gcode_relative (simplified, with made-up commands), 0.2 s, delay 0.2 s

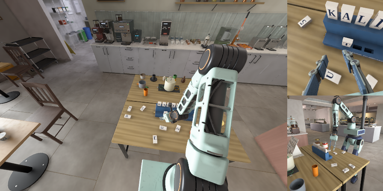R 475 26 95, 46 20 -87, 51 -86 7, 47. Base. Camera 0 145 821, 70 9 -71, 13 -99 0

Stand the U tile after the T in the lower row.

G91 G1 X-5.9 Y3.4 Z-4.0 A-4.7 B3.4 C5.2 S47.0
